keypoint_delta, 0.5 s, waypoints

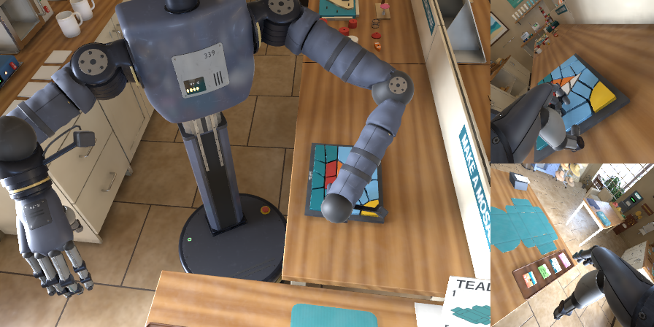R -337 573 298, 0 100 0, 37 0 -93, 96, tips 15 -12 123, 21 106 124, 4 106 125, -13 107 122, -28 104 102. L 209 955 612, 11 99 10, -26 13 -96, 27, tips 16 -17 106, 16 -76 107, 6 -43 74, -10 -40 64, -22 -39 59. Base. Camera 978, -7 76 64, 100 9 0

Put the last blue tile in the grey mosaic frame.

R500500500 L443420530499500496501499505t500500501i500500500r500500501l500500500 B500500500
